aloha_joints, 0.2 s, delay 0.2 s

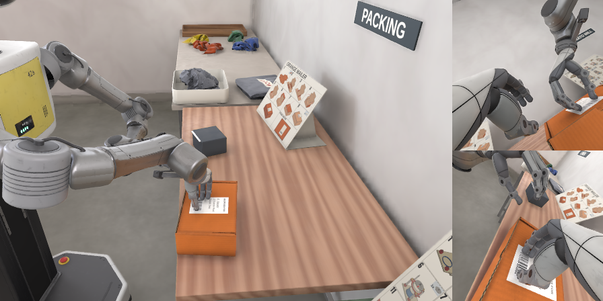R joints 80 49 -88 100 106 -38 -34, 631 -61 94, 4 1 -100, 2 100 1, 32, tips 15 27 134, 25 75 135, 7 75 135, -11 75 131. L joints 31 38 -76 118 -59 -77 95, 555 58 145, 85 -10 -52, -51 8 -86, 38, tips 14 -24 134, 24 -78 136, 7 -78 135, -11 -78 132. Torso joints 719. Base. Camera 807 -875 756, -10 86 -51, 99 12 1
[0.542, 0.661, -1.330, 2.060, -1.032, -1.340, 1.655, 0.36, 0.014, -0.024, 0.134, 0.024, -0.078, 0.136, 0.007, -0.078, 0.135, -0.011, -0.078, 0.132, 1.393, 0.855, -1.530, 1.745, 1.852, -0.665, -0.586, 0.31, 0.015, 0.027, 0.134, 0.025, 0.075, 0.135, 0.007, 0.075, 0.135, -0.011, 0.075, 0.131, 0.719, 0.000, 0.000, 0.000]

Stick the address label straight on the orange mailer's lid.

[0.526, 0.921, -1.286, 2.125, -0.996, -1.118, 1.836, 0.44, 0.014, -0.021, 0.134, 0.025, -0.082, 0.136, 0.007, -0.081, 0.135, -0.011, -0.082, 0.132, 1.377, 0.844, -1.528, 1.726, 1.858, -0.663, -0.606, 0.31, 0.015, 0.027, 0.134, 0.025, 0.075, 0.135, 0.007, 0.075, 0.135, -0.011, 0.075, 0.131, 0.718, 0.000, 0.000, 0.001]
